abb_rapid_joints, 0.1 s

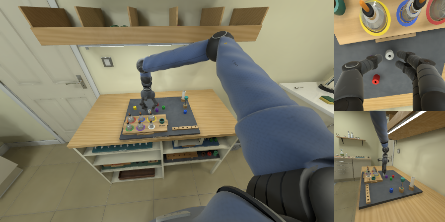R joints 103 26 -116 86 -69 14 88, 868 -143 73, 0 3 -100, 46 89 3, 35, tips 0 -29 177, 15 28 178, -15 28 178. Torso joints 712. Base. Head -20 41. Camera 137 -34 676, 70 -26 -66, -34 -94 0
MoveAbsJ [103.5,25.9,-116.3,86.3,-69.0,13.5,87.8], vmax, fine, tool0;
g_MoveTo 34.5;
Set_thumb [0.0,-29.0,176.6];
Set_index [15.2,28.1,178.4];
Set_middle [-15.2,27.9,178.3];
Set_torso [712.4];
Set_base [0.0,0.0,0.0];
Set_head [-20.2,41.1];

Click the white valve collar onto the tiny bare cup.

MoveAbsJ [102.4,25.7,-116.9,86.0,-67.9,12.8,87.7], vmax, fine, tool0;
g_MoveTo 25.0;
Set_thumb [0.0,-24.0,176.6];
Set_index [15.2,22.2,178.5];
Set_middle [-15.2,22.4,178.3];
